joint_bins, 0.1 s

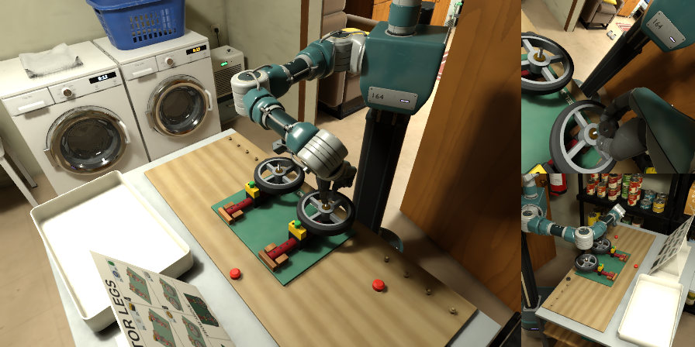R joints 88 25 -86 82 120 -109 -114, 466 -43 133, 0 0 -100, -100 4 0, 20, tips 15 29 124, 24 63 125, 6 64 124, -10 43 56, -22 42 51. Torso joints 681. Base. Camera 1060 118 703, -67 -39 -64, -47 88 -5

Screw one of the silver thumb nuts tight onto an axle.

131 128 124 128 131 130 127 11 128 128 128 128 128 128 128 128 128 128 128 128 128 128 128 124 128 128 128
